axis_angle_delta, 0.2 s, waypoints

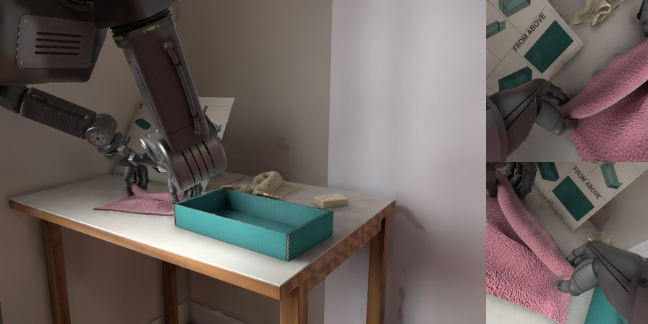R 479 56 757, 3 1 -100, 98 17 3, 23, tips 12 21 105, 18 56 105, 3 58 105, -11 58 102, -23 59 92. L 503 242 758, -5 1 -100, -99 9 5, 25, tips 12 -19 105, 18 -56 105, 3 -56 105, -11 -57 102, -23 -58 92. Base. Camera -332 -656 1082, 82 53 -20, 54 -84 -1

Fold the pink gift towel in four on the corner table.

right position: 0.5 0.0 -0.3; rotation: -0.90 0.37 0.25 0.1; gripper: 4.1; thumb: -0.1 -1.1 0.0; index: 0.0 0.7 0.0; middle: 0.0 0.4 0.0; ring: 0.0 0.1 0.0; little: 0.0 0.2 0.0
left position: 0.5 -0.1 -0.1; gripper: 2.8; thumb: 0.1 -0.1 0.0; index: 0.0 -0.3 0.0; middle: 0.0 -0.3 0.0; ring: 0.0 -0.2 0.0; little: 0.0 -0.3 0.0
base: 0.0 0.0 0.0
